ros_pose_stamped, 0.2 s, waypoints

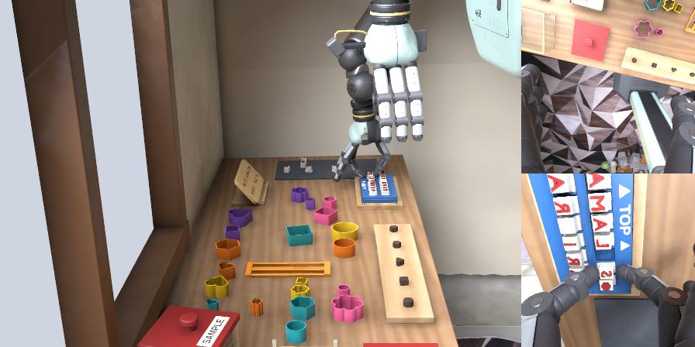R 284 -405 45, -8 2 -100, 98 -15 -8, 17, tips 0 -18 144, 23 87 141, 0 16 146, -23 86 141. L 417 357 409, 0 0 -100, 0 -100 0, 126, tips 0 76 145, 23 -74 147, 0 -74 147, -23 -74 147. Base. Camera 688 1465 726, -6 -94 -33, -100 8 -5
right_pose: {position: {x: 0.2843, y: -0.4050, z: 0.0454}, orientation: {x: -0.759, y: -0.650, z: 0.024, w: 0.033}}
right_gripper: {position: 0.0170}
right_thumb: {thumb_x: 0.0000, thumb_y: -0.0185, thumb_z: 0.1442}
right_index: {index_x: 0.0230, index_y: 0.0868, index_z: 0.1409}
right_middle: {middle_x: 0.0000, middle_y: 0.0162, middle_z: 0.1459}
right_ring: {ring_x: -0.0230, ring_y: 0.0864, ring_z: 0.1407}
left_pose: {position: {x: 0.4174, y: 0.3566, z: 0.4087}, orientation: {x: 1.000, y: 0.000, z: -0.001, w: 0.000}}
left_gripper: {position: 0.1261}
left_thumb: {thumb_x: 0.0000, thumb_y: 0.0757, thumb_z: 0.1449}
left_index: {index_x: 0.0230, index_y: -0.0741, index_z: 0.1465}
left_middle: {middle_x: 0.0000, middle_y: -0.0741, middle_z: 0.1465}
left_ring: {ring_x: -0.0230, ring_y: -0.0741, ring_z: 0.1465}
base: {forward: 0.0000, left: 0.0000, turn_left: 0.000}

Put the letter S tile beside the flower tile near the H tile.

right_pose: {position: {x: 0.2852, y: -0.4054, z: 0.0467}, orientation: {x: -0.759, y: -0.650, z: 0.023, w: 0.033}}
right_gripper: {position: 0.0195}
right_thumb: {thumb_x: 0.0000, thumb_y: -0.0206, thumb_z: 0.1443}
right_index: {index_x: 0.0230, index_y: 0.0867, index_z: 0.1409}
right_middle: {middle_x: 0.0000, middle_y: 0.0160, middle_z: 0.1460}
right_ring: {ring_x: -0.0230, ring_y: 0.0861, ring_z: 0.1409}
left_pose: {position: {x: 0.4173, y: 0.3564, z: 0.4087}, orientation: {x: 1.000, y: 0.000, z: -0.001, w: 0.001}}
base: {forward: 0.0001, left: 0.0000, turn_left: 0.000}
